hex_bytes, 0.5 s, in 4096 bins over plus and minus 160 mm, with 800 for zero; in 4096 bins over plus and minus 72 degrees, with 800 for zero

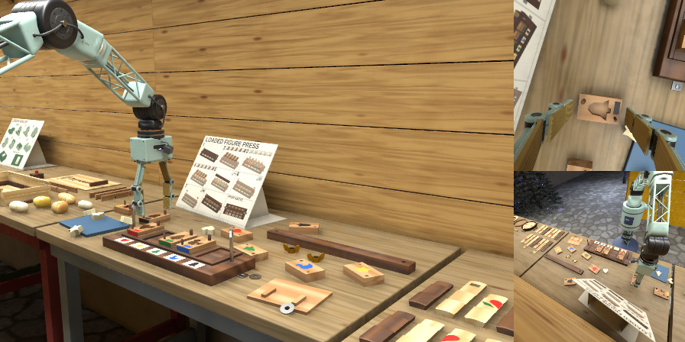R -354 412 1660, 0 100 0, -61 0 -79, 106. Base. Camera 1306, 0 17 98, 100 1 0

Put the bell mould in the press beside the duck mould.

802803908800800800657800800800
